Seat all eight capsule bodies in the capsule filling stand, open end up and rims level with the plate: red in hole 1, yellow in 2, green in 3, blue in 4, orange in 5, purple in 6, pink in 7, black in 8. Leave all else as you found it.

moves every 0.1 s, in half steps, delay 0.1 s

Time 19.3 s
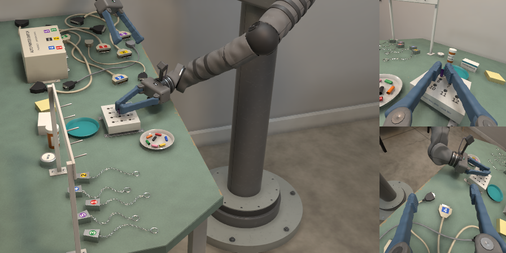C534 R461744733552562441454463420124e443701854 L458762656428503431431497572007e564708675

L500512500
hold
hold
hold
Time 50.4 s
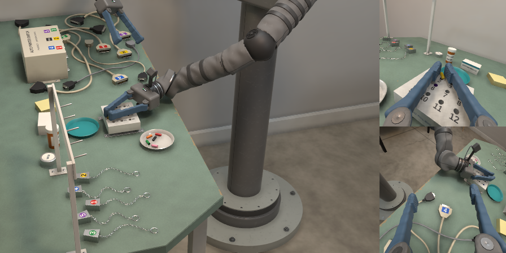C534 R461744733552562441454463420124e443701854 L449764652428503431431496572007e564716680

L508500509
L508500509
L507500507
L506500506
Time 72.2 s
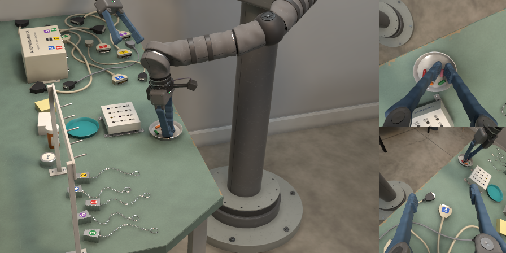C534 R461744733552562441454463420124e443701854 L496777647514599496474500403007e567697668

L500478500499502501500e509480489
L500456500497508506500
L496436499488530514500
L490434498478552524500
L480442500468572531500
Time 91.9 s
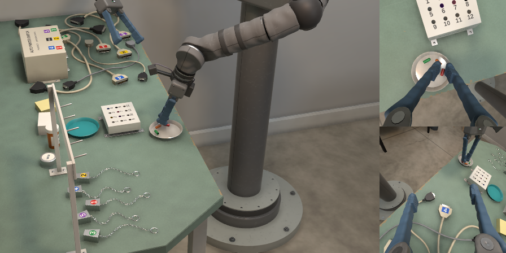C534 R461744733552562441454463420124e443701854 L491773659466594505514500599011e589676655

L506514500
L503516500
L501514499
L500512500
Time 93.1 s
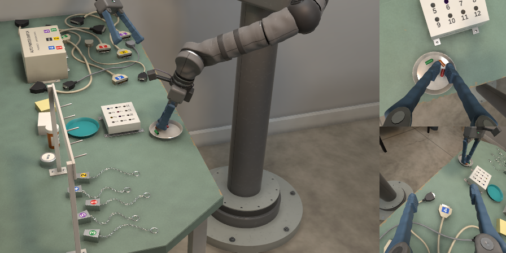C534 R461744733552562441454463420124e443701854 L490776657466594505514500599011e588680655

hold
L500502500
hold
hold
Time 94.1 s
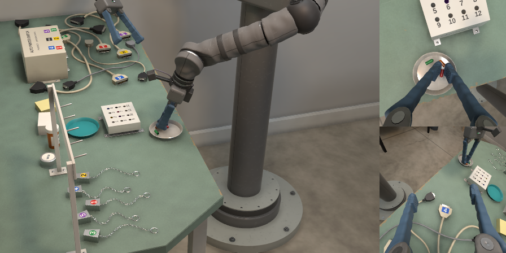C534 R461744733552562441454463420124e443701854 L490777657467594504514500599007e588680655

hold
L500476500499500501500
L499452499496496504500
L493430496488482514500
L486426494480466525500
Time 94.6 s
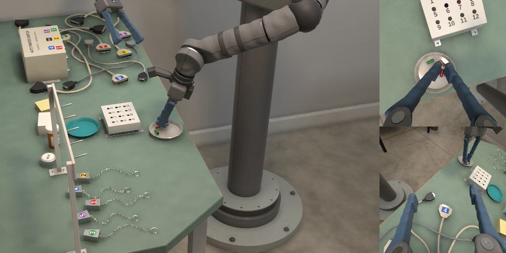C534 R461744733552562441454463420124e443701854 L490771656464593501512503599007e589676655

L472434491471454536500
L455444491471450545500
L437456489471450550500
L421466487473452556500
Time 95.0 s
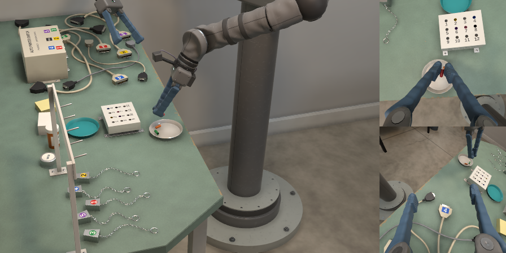C534 R461744733552562441454463420124e443701854 L483762654448581474481519596007e591670654

L410474484475454560500
L404480481476456565500
L403486480478458566500
L407490481479462567500
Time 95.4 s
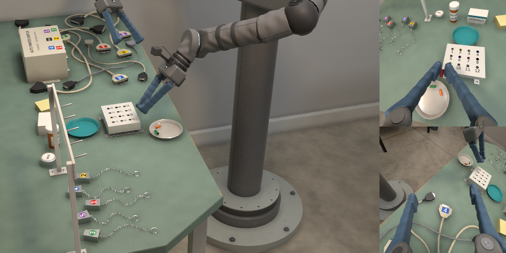C534 R461744733552562441454463420124e443701854 L471759652435561453456521588007e585686657

L411494483479466570500
L420498483479470573500
L434502486480474575500
L452506491482478573500
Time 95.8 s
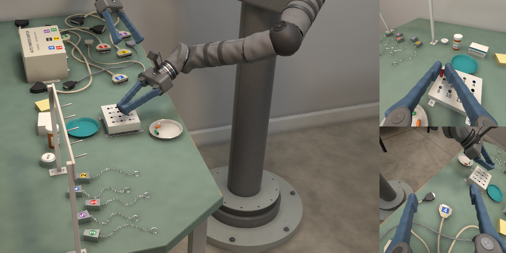C534 R461744733552562441454463420124e443701854 L457758649428529437436509577007e577707666

L472514497485486562500
L486520500488492545500
L494518500492496527500
hold
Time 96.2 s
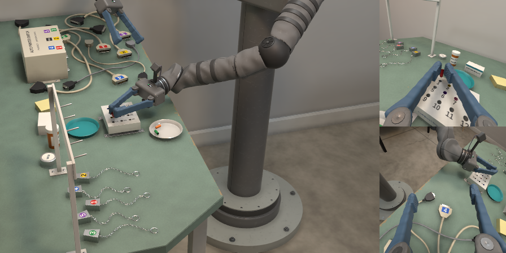C534 R461744733552562441454463420124e443701854 L453760648428504431431496572007e573720676

hold
hold
hold
hold
hold
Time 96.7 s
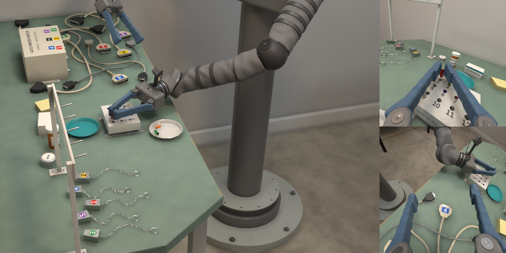C534 R461744733552562441454463420124e443701854 L453761648428502431431495572007e573722677

L500506500
L500512500
L500516500
L501516501
L501514501
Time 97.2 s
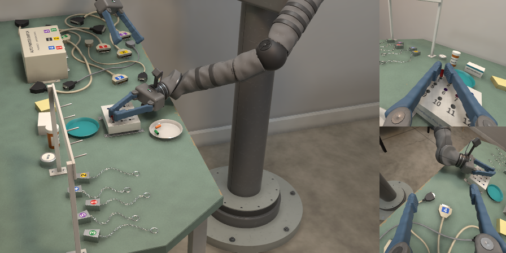C534 R461744733552562441454463420124e443701854 L453763648428502431431495572007e573723678

hold
L500506500
hold
L501502501
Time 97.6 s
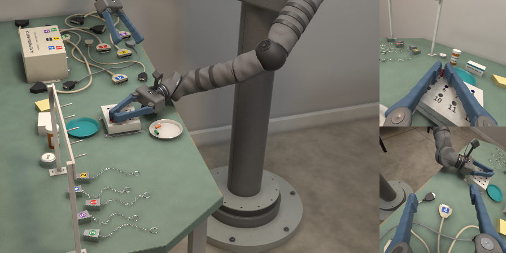C534 R461744733552562441454463420124e443701854 L453764648428502431431495572006e572723678

hold
hold
hold
hold
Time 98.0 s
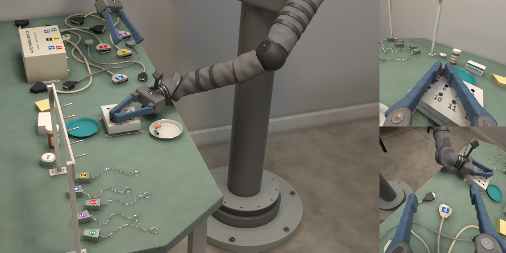C534 R461744733552562441454463420124e443701854 L454764649428502431431495572006e573723678

hold
hold
hold
hold
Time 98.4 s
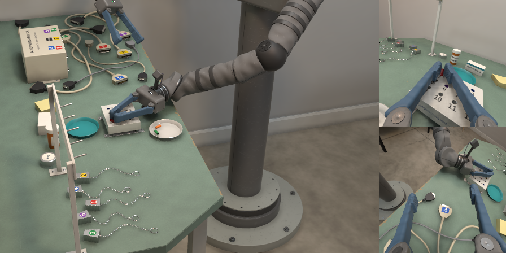C534 R461744733552562441454463420124e443701854 L454764649428502431431495572006e573723678

hold
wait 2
L500502500500500500506
hold
hold
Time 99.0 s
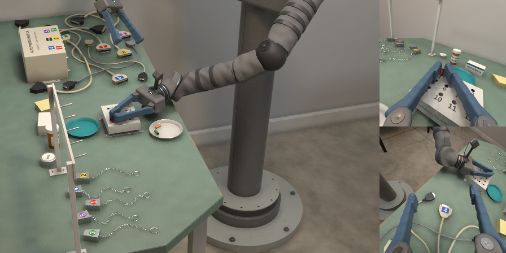C534 R461744733552562441454463420124e443701854 L454764649428502431431495572006e573723678

L500500500
hold
hold
L497500497e493494501
L493500493e489492503
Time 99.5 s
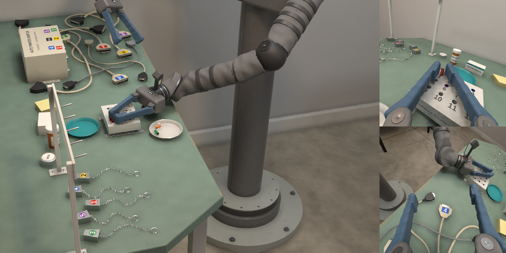C534 R461744733552562441454463420124e443701854 L454764648428502431431495572012e572723678

L489500488
L486500486
L488500487
L489500491
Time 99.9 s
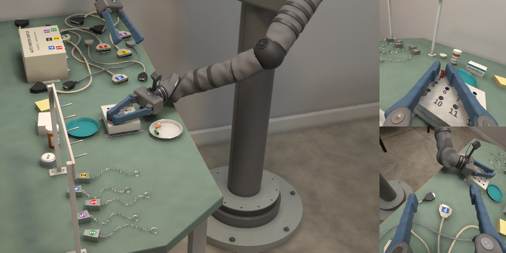C534 R461744733552562441454463420124e443701854 L452764647428502431431495572012e570722679

hold
L496500496
hold
hold
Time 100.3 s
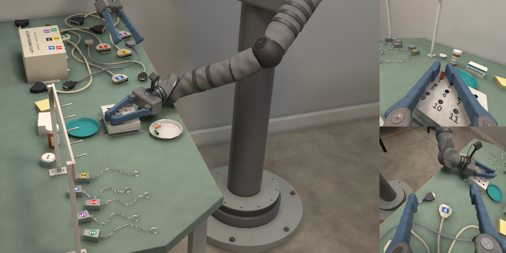C534 R461744733552562441454463420124e443701854 L451764646428502431431495572012e570722679

hold
L500500500499500501496
hold
hold
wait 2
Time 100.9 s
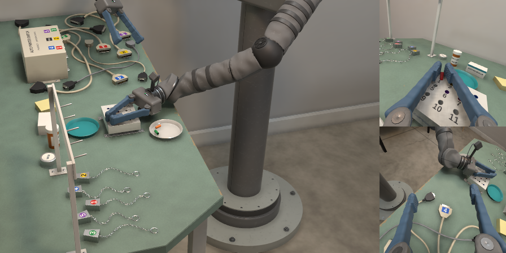C534 R461744733552562441454463420124e443701854 L451764646428502431431494572007e570722679

hold
L503502503
L507502504
L508502506
L508502509
L508500509
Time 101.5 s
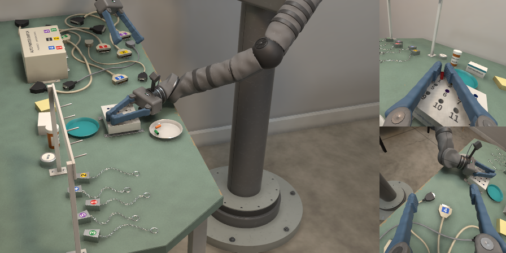C534 R461744733552562441454463420124e443701854 L452764646428502431431494572006e570722679

L508500509
hold
L503500503
hold
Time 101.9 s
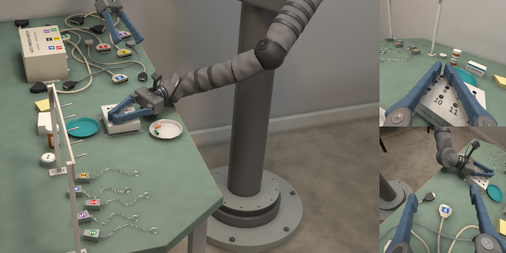C534 R461744733552562441454463420124e443701854 L453764648428502431431495572006e571723679

hold
L500500500500500500506
hold
hold
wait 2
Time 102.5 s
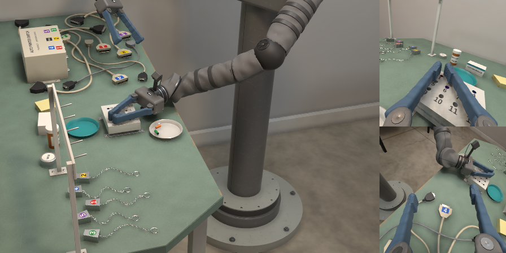C534 R461744733552562441454463420124e443701854 L453764648428502431431495572012e571723679

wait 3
L501492499518498505500
L503486497539496509500
L507486493569492517500
L513490493592486523488e536482462
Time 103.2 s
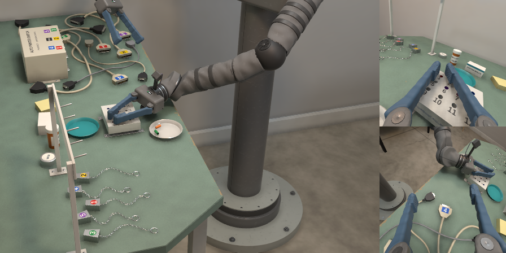C534 R461744733552562441454463420124e443701854 L453763647429507430430485570012e574722676

L520496495607478527500e539486465
L528500501613472528500e537492472
L537502504613462528500e536502482
L547506505611454523500
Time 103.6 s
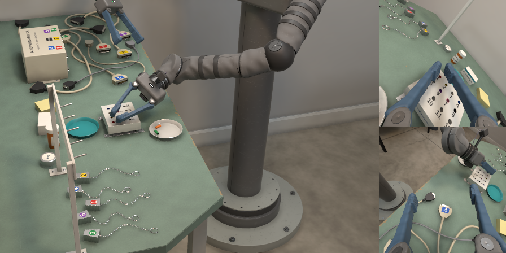C534 R461744733552562441454463420124e443701854 L456763646434536434429442540000e580720672

L554506510609446520500
L561508511606438518511
L565510515600432515500
L568510518596426510500e498518513
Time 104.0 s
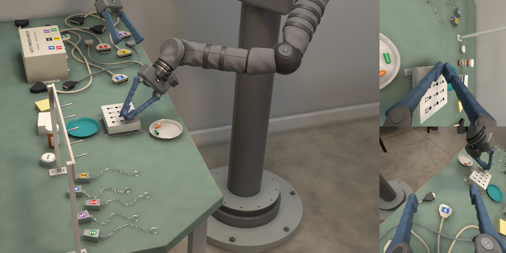C534 R461744733552562441454463420124e443701854 L465764648445564446435427480000e583723672

L569510520590420505500
L570508521586414500500
L569508523582408493500
L567508524577404487500
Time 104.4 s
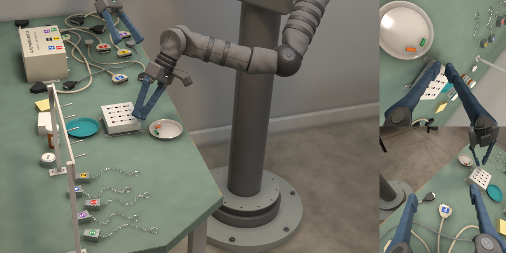C534 R461744733552562441454463420124e443701854 L475765651462585463459449425011e582726674

L562508524571400482500
L558510522564396477500
L551510521557392470500e439458509
L541512519552392464500
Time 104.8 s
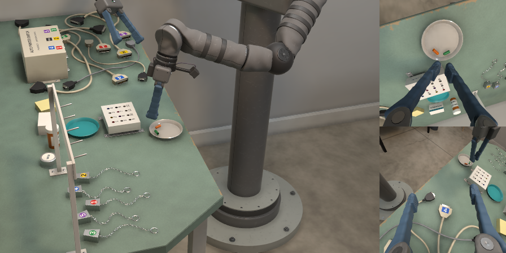C534 R461744733552562441454463420124e443701854 L486766655486598487512489401011e575723677

L532514516545394460500
L522520515538400458500
L514530512525426465500
L507538507513452476500
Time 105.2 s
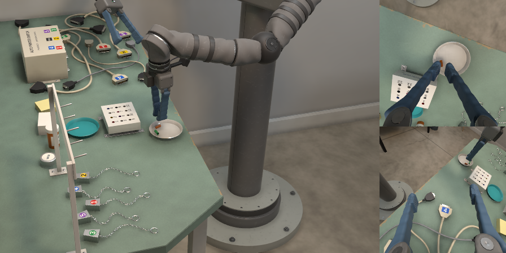C534 R461744733552562441454463420124e443701854 L490769657506600507557502418011e563713679

L504532504
hold
hold
hold
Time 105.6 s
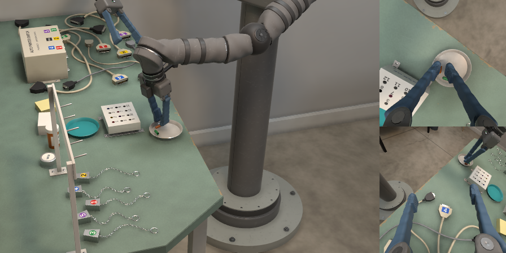C534 R461744733552562441454463420124e443701854 L491773657513598512568500427011e560711681

hold
hold
L500506500
L499510501
L499514501
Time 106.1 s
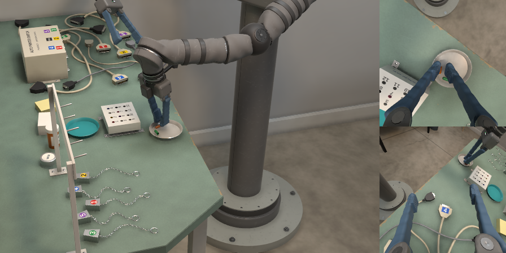C534 R461744733552562441454463420124e443701854 L491774657513598512568500427011e560712681

L499516501
L499514501
L500512500
L501508499
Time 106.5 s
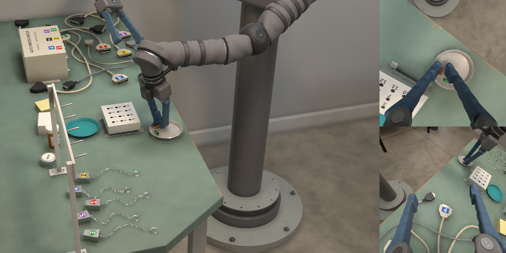C534 R461744733552562441454463420124e443701854 L490776658513598512568500427011e559712682

L504506499
L506504497
L506502497
hold
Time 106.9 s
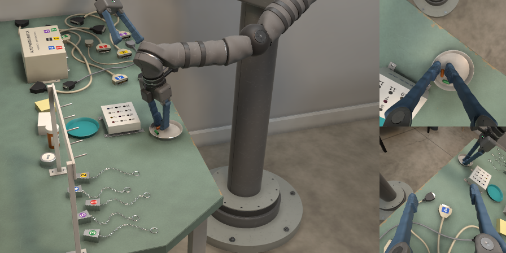C534 R461744733552562441454463420124e443701854 L491777657513599512568500427011e560713682

L501502501
hold
hold
hold
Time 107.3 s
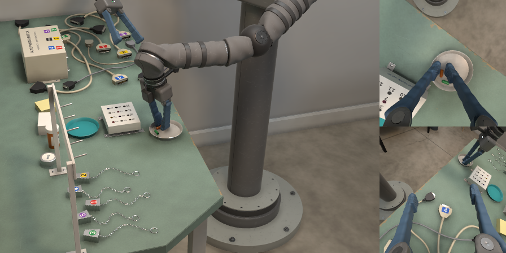C534 R461744733552562441454463420124e443701854 L491777657513599512568500427011e560713681

hold
hold
L500498500
L500496500
L500498500
L500500500
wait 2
L500502500
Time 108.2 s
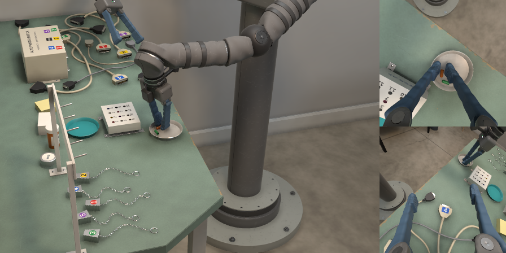C534 R461744733552562441454463420124e443701854 L491777657513598512568500427011e560713681

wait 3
L500498500
L500496500
L500498500
L500500500
hold
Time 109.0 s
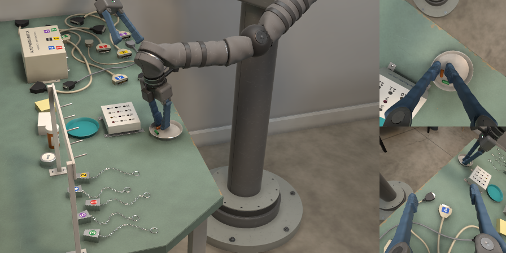C534 R461744733552562441454463420124e443701854 L491777657513599512568500427011e560713681

L500502500
hold
hold
L500500500500500500497
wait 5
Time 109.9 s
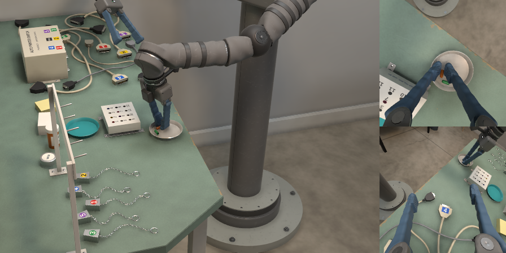C534 R461744733552562441454463420124e443701854 L491777657513598512568500427007e560713682

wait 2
L501478499500504503500
L501454499497512506500
L500440494488538520500
L496440493478568529500
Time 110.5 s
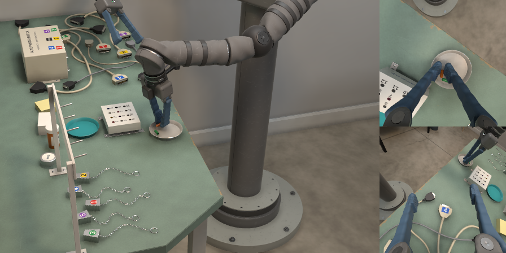C534 R461744733552562441454463420124e443701854 L491772657510599509564501423007e563714679

L493450490468594536500
L486460488458606537500
L478468485451610533500
L469474485444610529500
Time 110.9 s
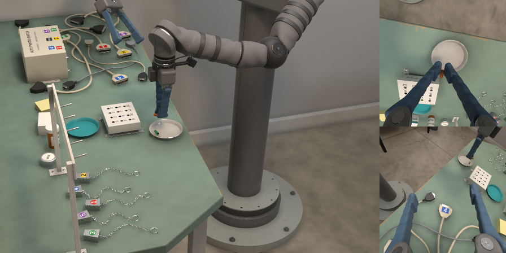C534 R461744733552562441454462420124e443701854 L489764655487598486510488401007e576722676

L459478484437608521500
L452482485430606514500
L447484485423602510500
L444488485418598504500
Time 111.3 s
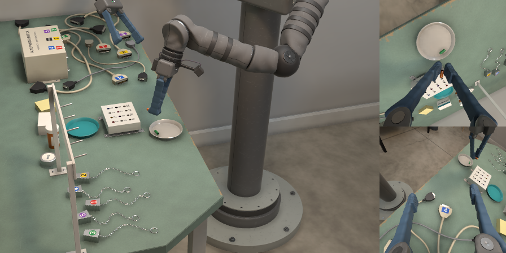C534 R461744733552562441454463420124e443701854 L483762653468589468465457417006e584726674

L442490486411594500500
L441490488407588495500
L439490489401582490500
L439490492397574485500
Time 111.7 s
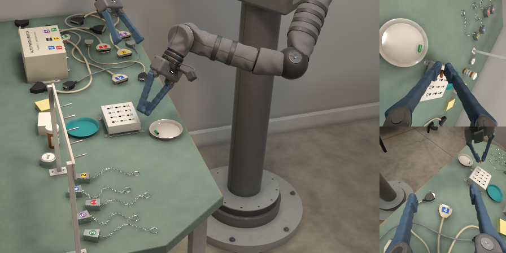C534 R461744733552562441454463420124e443701854 L472760650447566447433429479006e589726671

L442490495393568481500
L446490496387560478500
L452492499384552475500
L458494502382542472500e467484504
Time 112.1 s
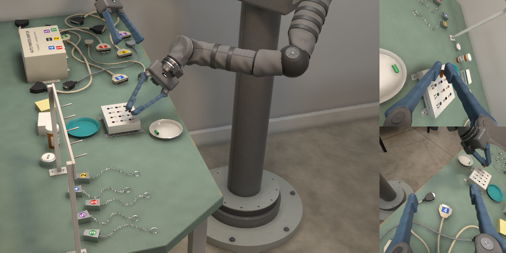C534 R461744733552562441454463420124e443701854 L464759649434538435427445541006e587723670

L465496506383534471500
L473498507387524472500
L480504508407516476500
L489508505431508483500
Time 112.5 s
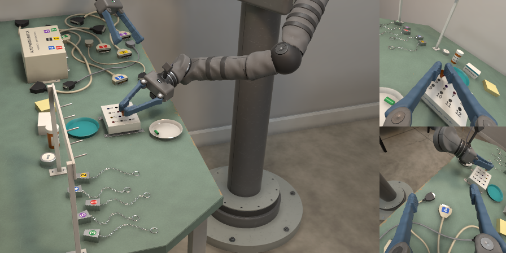C534 R461744733552562441454463420124e443701854 L460759650429511430429485569006e581722672

L494508506458504491500
hold
hold
hold
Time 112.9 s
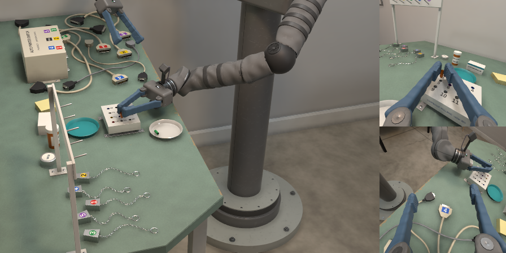C534 R461744733552562441454463420124e443701854 L460760650428502431431501572006e579723674

hold
L500508500
L501514501
L501518501
L501518501
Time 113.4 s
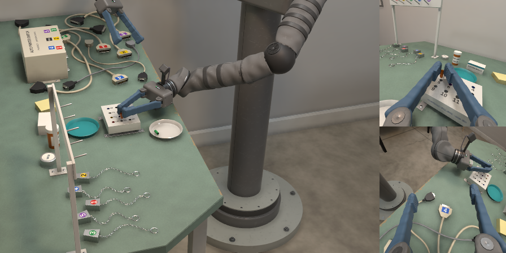C534 R461744733552562441454463420124e443701854 L460761651428501430430501572006e579724675

L500514500
L499512501
hold
hold
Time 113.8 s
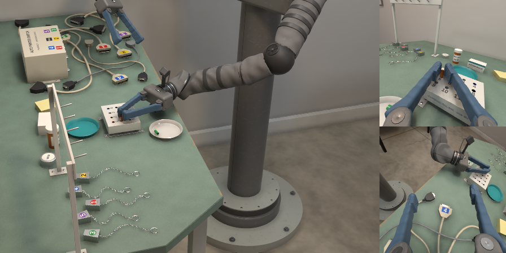C534 R461744733552562441454463420124e443701854 L460763651428501430430501572006e578725676

L500502500
hold
hold
hold
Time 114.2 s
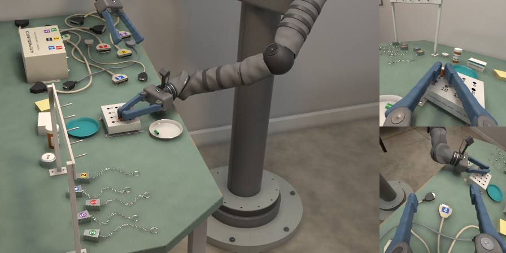C534 R461744733552562441454463420124e443701854 L460764651428501430430501572006e578725676

hold
hold
hold
hold
